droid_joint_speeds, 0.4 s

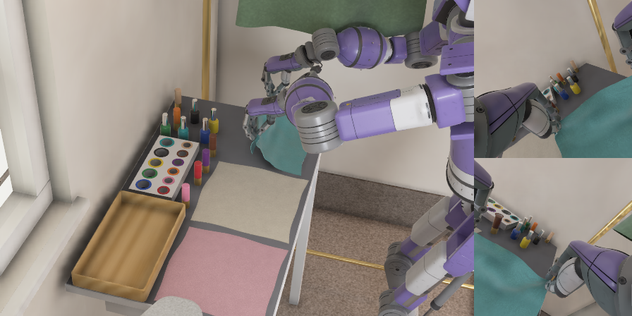R joints 33 38 -26 107 17 -62 34, 525 -226 95, 17 0 -98, 98 1 17, 0, tips 15 34 124, 22 49 125, 4 47 126, -13 47 121. L joints 87 17 -102 95 20 -75 97, 523 -27 95, 17 1 -98, -98 -1 -17, 0, tips 18 -37 124, 22 -50 126, 4 -45 124, -13 -47 122. Torso joints 495. Base. Camera 205 1520 1281, 18 -76 -63, -96 -26 4

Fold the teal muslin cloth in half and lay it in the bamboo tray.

[-0.39, 0.07, 0.00, 0.13, -0.21, 0.18, 0.17, 1.00, 0.000, 0.000, 0.000, 0.000, 0.000, 0.000, 0.000, 0.000, 0.000, 0.000, 0.000, 0.000, -0.19, 0.00, -0.15, 0.13, -0.21, -0.10, 0.23, 1.00, 0.000, 0.000, 0.000, 0.000, 0.000, 0.000, 0.000, 0.000, 0.000, 0.000, 0.000, 0.000, 0.000, 0.000, 0.000, 0.000]
